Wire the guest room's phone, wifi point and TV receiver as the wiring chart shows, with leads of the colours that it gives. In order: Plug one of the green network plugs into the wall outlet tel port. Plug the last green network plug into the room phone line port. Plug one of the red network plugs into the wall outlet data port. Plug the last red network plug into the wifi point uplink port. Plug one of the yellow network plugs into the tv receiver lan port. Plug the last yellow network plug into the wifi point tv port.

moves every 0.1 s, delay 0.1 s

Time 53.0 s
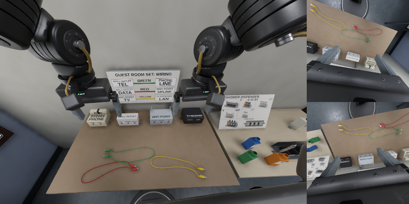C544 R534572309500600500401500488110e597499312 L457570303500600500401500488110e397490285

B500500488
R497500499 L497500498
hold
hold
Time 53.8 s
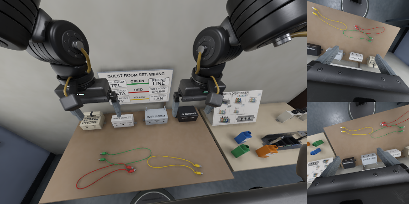C544 R534573309500600500401500488110e596499313 L457570303500600500401500488110e397490284

hold
hold
R495508501499503503460e503503501 L496510501500496501460
R490519502497507507460e507508503 L492521502500491502460
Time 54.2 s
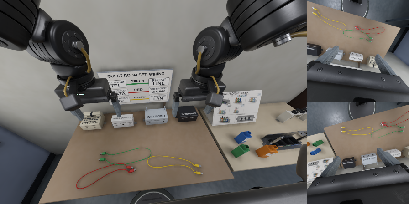C544 R533573309499600500401499489110e597499314 L457570303500600500401500488110e397490285

R483532504494512511460e510520510 L486535504500484502460
R477541506492517515460e513537519 L481546507500479503500
R471549507489520518460e515555525 L477556508500476504460
R469552508487521519460e516565525 L475560509501474504460
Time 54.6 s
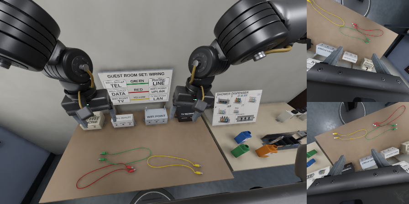C544 R525587311482598493402483509065e600513321 L450586305496600499407496464073e394500294

R469554508485521519467e516569520 L475561508502473505462
R469554506484521518500e515573515 L476560506502473505500e501532521
R469554505482521518500e514577509 L476560505502473505500e501533519
R469552506481520517500 L475559506503474505500e498540519
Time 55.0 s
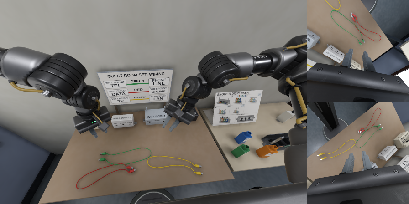C544 R512609313455587481416466542024e606542327 L440612307490599498428491431028e394515302

R469552507480518517500 L475560507504474505500e495547518
R469553508478517516500e505572494 L474561508504473505500e493552515
R470553509477516516500e499568491 L474561508504473505500e492555511
R470552508476515515500 L475560507505474505500
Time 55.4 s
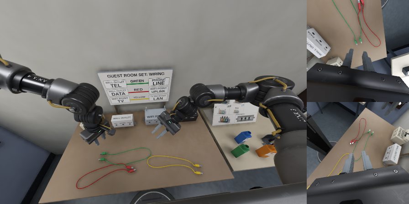C544 R499630316431567471438467572024e607571326 L429637310483599497460490409028e391537309

R470552507475513515500 L475560507506474505500
R471551507474512514500 L475560507506474505500
R473548506476510513500 L476558507506476505500
R475542505479508511500 L479554507505479504500
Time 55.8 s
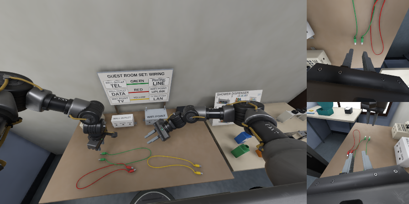C544 R487652319415540465457487589024e599597321 L419662313477597496497495400028e389558310

R479531502486505508500 L486543504504486503500e498539495
R483521499493502504500 L494531502503493501500e497531494
R489512497 L499519501e497522494
R493507496 L501512501501499500500e497516495
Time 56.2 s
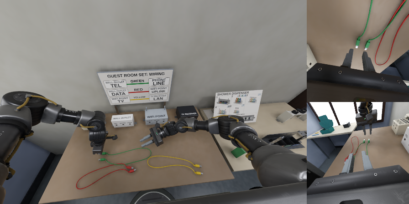C544 R479663319411526464462500593024e590608317 L414679314475597496514500401028e388571307

R496503498 L500506500
R498502499 L500503500
R499501500 L500501501
hold
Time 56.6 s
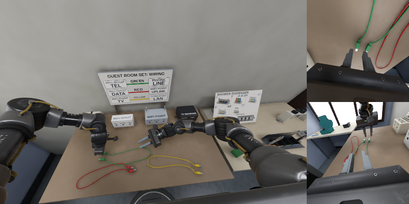C544 R478665319410526464463500593024e588609317 L414681314474597496515500401028e388574307

hold
hold
L500507500
L500514501
L500518501
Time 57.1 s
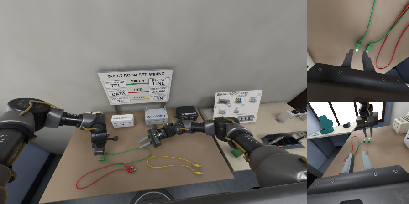C544 R478665319410526464463500593024e588609317 L414683315474597496515500401028e389576307

L500517501
L500514500
L500510500e499511496
L500508500e498511495
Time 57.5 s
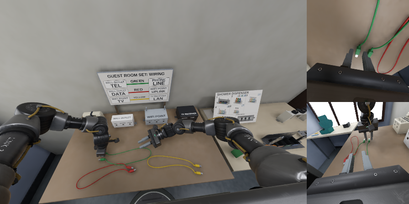C544 R478665319410526464463500593024e588609317 L414690315474597496515500401028e390580306

L500507499e498510495
Le499506497
hold
L500500501
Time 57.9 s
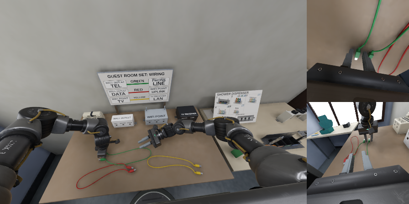C544 R478665319410526464463500593024e588609317 L414692315474597496515500401028e389584305

L500500500500501500472
hold
L500500500500500500500
hold
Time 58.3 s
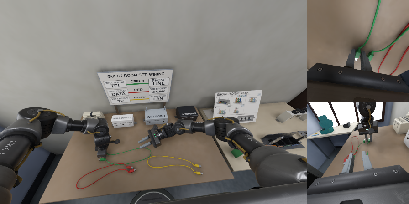C544 R478665319410526464463500593024e588609317 L414692315474597497514500401012e389584305

hold
hold
L500490500
L501480500500498499500
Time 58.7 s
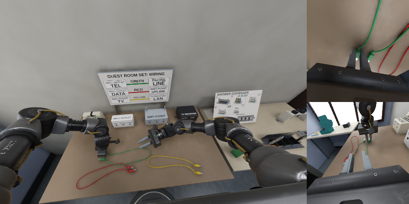C544 R478665319410526464463500593024e588609317 L414691315474597496514500401012e389583305

L506469500503488498500
L513467498507477496500
L520475499510465493500
L524488499510456491500
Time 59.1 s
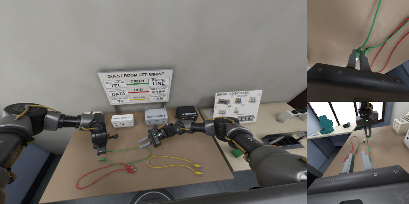C544 R478665319410526464463500593024e588609317 L419679315481598499543507410012e384577304

L526495499509452489500
L526496499508451488500e490506491
L526495499507451488500
L526495499505451488500
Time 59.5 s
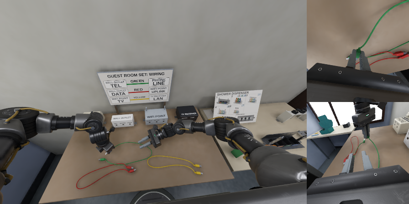C544 R478665319410526464463500593024e589609317 L430677315497600503592504460012e380579300

L527495499502451487500
L527495498500451486500
L526495499499451486500
L526495499497451485500
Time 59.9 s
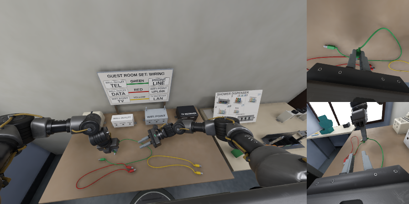C544 R478665319410526464463500593024e588609317 L441674314512599508595486529012e377584296

L526494499495451485500e494510490
L527494499493452484500e495509491
L527494499491453483500
L526494498489454483500
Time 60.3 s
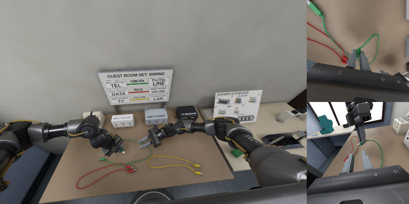C544 R478665319410526464463500593024e588609317 L452672314528595512549475583012e375589291

L526493499487455483500
L525494499486456483500
L522495499487463485500
L518496499489470487500
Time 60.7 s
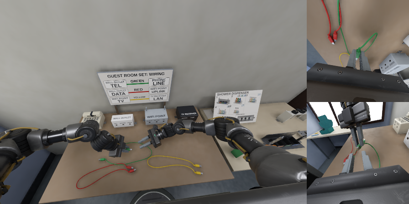C544 R478665319410526464463500593024e588609317 L462670314541590516488488599012e374595287

L512497500492480491500
L507498500495487494500
L504498500497493496500
L503499499498495498500
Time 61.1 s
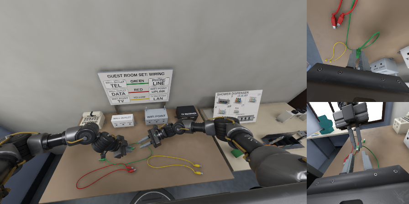C544 R478665319410526464463500593024e588609317 L465669314546587518466499594012e374598285

hold
L501500500
hold
hold
hold
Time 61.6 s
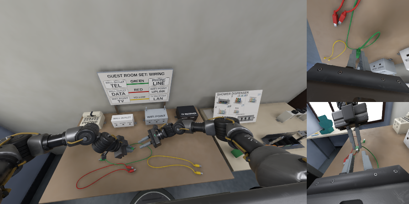C544 R478665319410526464463500593024e588609317 L466669314546587518463500593012e374598285

R493502497500501500500
R487504494
R485505492
R487504493
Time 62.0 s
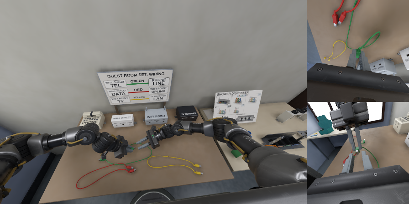C544 R474666317410526465463500593024e585611316 L466669314546587518463500593012e374598285

R489503495
R491502496
R495502498
R498501499
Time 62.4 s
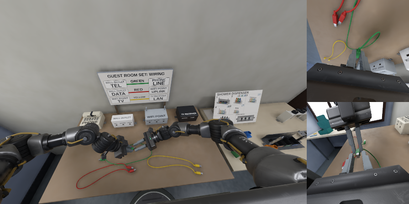C544 R470667315410526465463500593024e583613316 L466669314546587518464500593012e374598285

hold
R500499499500501501476
hold
R501500500500500500500
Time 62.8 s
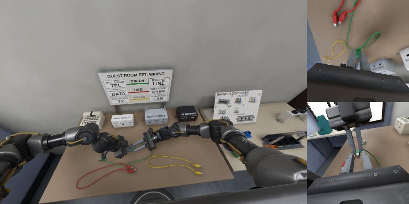C544 R470667315410526466464500593024e583613315 L466669314546587518464500593012e374598285

hold
R500500500
hold
L500500500500500500519
hold
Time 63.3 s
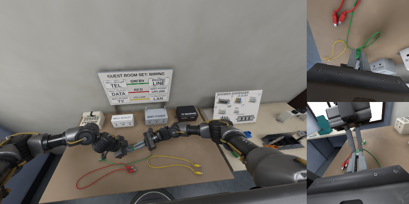C544 R470667315410526465464500593007e583613315 L466669314546587518464500593012e374598285

hold
hold
R500500500497501499500
R500500500484505494500
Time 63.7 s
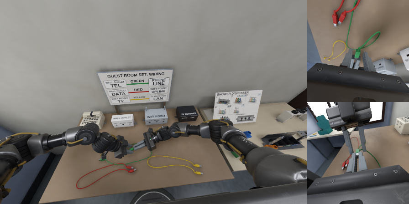C544 R470667315410526465464500593007e583613315 L466669314546587518464500593031e374598285

R500500500469509489500
R500500500457512484500 L500501500
R500500500451514482500
R500500500449515481500 L501501500
